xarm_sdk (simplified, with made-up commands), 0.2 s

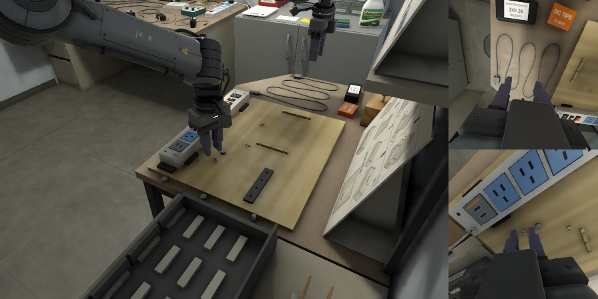R 198 -201 50, 0 0 -100, 39 92 0, 25. L 302 297 143, 0 0 -100, 0 -100 0, 47. Base. Camera 546 -700 531, -41 66 -63, 86 51 -3
right.set_servo_cartesian([197.7, -200.9, 49.8, 180.0, 0.0, 157.1])
right.set_gripper_position(222)
left.set_servo_cartesian([302.2, 297.5, 143.3, 179.9, 0.0, 0.0])
left.set_gripper_position(428)
base.move(0.0, 0.0, 0.0)

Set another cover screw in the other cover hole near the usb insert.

right.set_servo_cartesian([196.7, -199.8, 36.7, 180.0, 0.0, 157.7])
left.set_servo_cartesian([302.1, 297.6, 143.3, 180.0, 0.0, 0.1])
